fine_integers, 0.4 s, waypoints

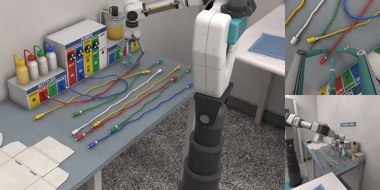R 549 -456 816, 0 0 -100, 100 9 0, 28, tips 0 -21 199, 17 10 199, -17 10 200. Base. Camera -275 1092 1795, 37 -75 -55, -89 -46 3
54912,-45568,81556,-21122,-23225,-5,2788,0,-2060,19914,1739,1031,19931,-1747,1014,19970,0,0,0

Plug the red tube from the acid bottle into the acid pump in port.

55124,-48488,78950,-21183,-23214,-14,2236,0,-1761,19914,1438,881,19931,-1347,764,19970,-1,5,1
